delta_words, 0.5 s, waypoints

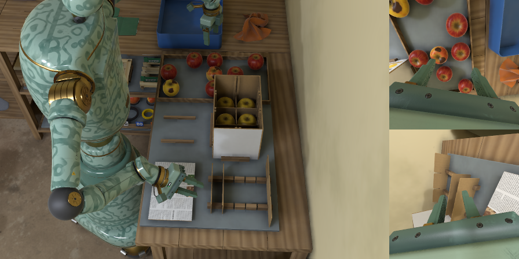R -19 1323 781, 85 52 -3, -50 78 -37, 34. L 44 1249 1466, 1 100 -1, 44 1 90, 76. Base. Camera 1454, -2 79 62, 100 2 0

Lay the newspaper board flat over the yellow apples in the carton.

R left 196 down 36 away 12 tipaway 21 cw 8 tipright 21
